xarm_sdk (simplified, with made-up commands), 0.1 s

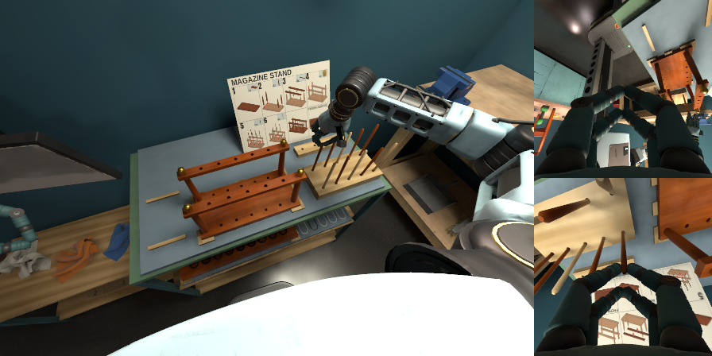R 514 -325 1002, 26 -2 -96, 19 98 3, 4, tips 19 -8 131, 19 12 131, -19 6 130, -19 -6 130. L 346 382 1104, -30 -53 -79, 87 -50 0, 0, tips 19 8 130, 19 -5 130, -19 -7 130, -19 6 131. Base. Head -16 57. Camera 121 -19 1472, 53 -15 -84, -28 -96 0
right.set_servo_cartesian([514.0, -324.7, 1002.2, 178.1, 15.2, 168.6])
right.set_gripper_position(30)
right.move_thumb(18.6, -8.3, 131.2)
right.move_index(18.6, 11.9, 131.2)
right.move_middle(-18.6, 6.0, 130.0)
right.move_ring(-18.6, -5.8, 130.2)
left.set_servo_cartesian([346.4, 382.3, 1103.6, 179.9, 37.6, 60.1])
left.set_gripper_position(0)
left.move_thumb(18.8, 8.3, 130.2)
left.move_index(18.6, -4.8, 130.1)
left.move_middle(-18.6, -7.5, 130.2)
left.move_ring(-18.6, 5.6, 130.7)
base.move(0.0, 0.0, 0.0)
head.move(-16.2, 56.7)

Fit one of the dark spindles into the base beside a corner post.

right.set_servo_cartesian([514.0, -324.9, 1005.4, 178.1, 15.2, 168.6])
right.set_gripper_position(0)
right.move_thumb(18.6, -1.6, 128.4)
right.move_index(18.6, 0.3, 126.5)
right.move_middle(-18.6, -1.6, 126.2)
right.move_ring(-18.6, 1.9, 126.4)
left.move_thumb(18.8, 7.0, 129.8)
left.move_index(18.6, -1.3, 129.3)
left.move_middle(-18.6, -4.4, 128.6)
left.move_ring(-18.6, 2.8, 129.0)
base.move(0.0, 0.1, 0.0)
